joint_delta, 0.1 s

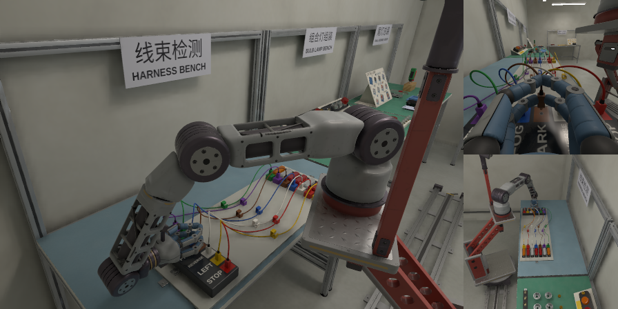R joints -38 85 67 -33 110 -105, 587 160 910, -36 -93 -7, -93 36 1, 0, tips 19 -3 145, 18 6 147, -18 12 145, -18 -11 145. Torso joints 566. Base. Camera 236 792 1527, 33 -84 -44, -93 -38 3

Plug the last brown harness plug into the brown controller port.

R501511493496506500500t500540465i500446440m500448452r500552451 B500500500
